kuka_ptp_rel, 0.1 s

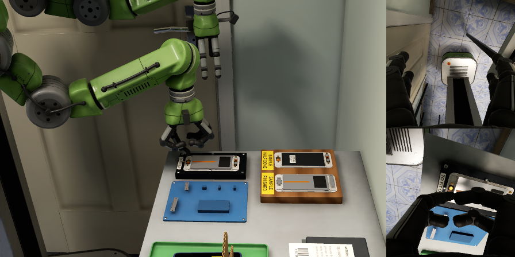R joints -8 -13 35 85 128 137 132, 438 -148 53, -1 0 -100, 100 8 -1, 0, tips 0 0 146, 18 12 109, -18 11 108, -18 -11 108. L joints -10 -5 70 44 125 141 -134, 528 115 168, 0 0 -100, 0 -100 0, 126, tips 18 74 147, 18 -74 147, -18 -74 147, -18 74 147. Torso joints 790. Camera 406 -1282 780, 4 86 -51, 99 -9 -8

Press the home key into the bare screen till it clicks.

R: PTP_REL {A1 0.06, A2 0.06, A3 0.88, A4 -1.32, A5 -0.35, A6 0.63, A7 -5.28}
R: SET_thumb({thumb_x -0.1, thumb_y -1.1, thumb_z 1.0})
R: SET_index({index_x 0.0, index_y -1.9, index_z -1.7})
